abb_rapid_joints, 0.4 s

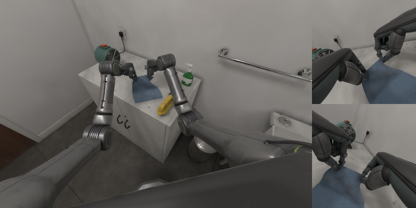R joints 43 2 89 9 -78 12, 808 -101 103, 19 20 -96, 97 10 21, 0, tips 19 51 146, 20 63 147, 8 53 74, -12 51 67, -26 50 61. L joints 45 -5 82 14 -74 8, 801 -4 101, 13 -33 -94, -95 24 -21, 0, tips 18 -48 148, 20 -60 149, 7 -53 75, -12 -51 66, -26 -50 60. Torso joints 787. Camera 133 -15 611, 63 -13 -77, -20 -98 0
T_ROB_R: MoveAbsJ [42.6,1.8,88.6,8.7,-78.4,12.0], vmax, fine, tool0;
T_ROB_R: g_MoveTo 0.0;
T_ROB_R: Set_thumb [18.5,51.2,145.7];
T_ROB_R: Set_index [20.3,62.9,147.3];
T_ROB_R: Set_middle [8.0,53.4,74.4];
T_ROB_R: Set_ring [-12.3,51.0,66.9];
T_ROB_R: Set_little [-26.1,49.7,60.7];
T_ROB_L: MoveAbsJ [45.2,-4.6,82.1,13.7,-74.2,8.1], vmax, fine, tool0;
T_ROB_L: g_MoveTo 0.0;
T_ROB_L: Set_thumb [18.4,-48.0,148.1];
T_ROB_L: Set_index [19.9,-60.3,149.2];
T_ROB_L: Set_middle [7.5,-53.2,75.0];
T_ROB_L: Set_ring [-11.9,-51.1,66.3];
T_ROB_L: Set_little [-26.1,-49.7,60.3];
Set_torso [786.8];

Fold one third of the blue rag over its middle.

T_ROB_R: MoveAbsJ [40.6,0.9,92.2,7.6,-79.9,11.8], vmax, fine, tool0;
T_ROB_R: Set_thumb [22.9,83.5,128.6];
T_ROB_R: Set_index [26.2,30.9,129.1];
T_ROB_R: Set_middle [7.9,52.7,75.1];
T_ROB_R: Set_ring [-12.5,51.4,66.7];
T_ROB_R: Set_little [-25.3,48.9,61.3];
T_ROB_L: MoveAbsJ [43.2,-5.2,85.5,14.2,-75.7,8.0], vmax, fine, tool0;
T_ROB_L: g_MoveTo 0.5;
T_ROB_L: Set_thumb [23.8,-88.0,126.6];
T_ROB_L: Set_index [28.5,-20.3,125.8];
T_ROB_L: Set_middle [7.8,-52.7,75.2];
T_ROB_L: Set_ring [-12.0,-51.4,66.1];
T_ROB_L: Set_little [-25.3,-49.2,60.9];
